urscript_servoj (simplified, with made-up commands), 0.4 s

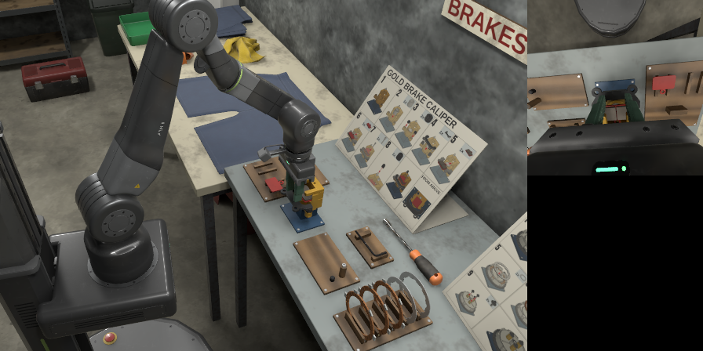R joints -19 35 95 0 49 9, 508 82 102, 0 0 -100, -17 98 0, 35. Torso joints 490. Base. Camera 196 -799 970, 19 73 -66, 97 -23 2
servoj([-0.3249, 0.6179, 1.6646, -0.0002, 0.8580, 0.1508])
rq_move(174)
set_torso([0.490])
set_base([0.000, 0.000, 0.0000])

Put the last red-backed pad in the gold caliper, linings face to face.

servoj([-0.4905, 0.6000, 1.6932, 0.0003, 0.8492, 0.3159])
rq_move(91)
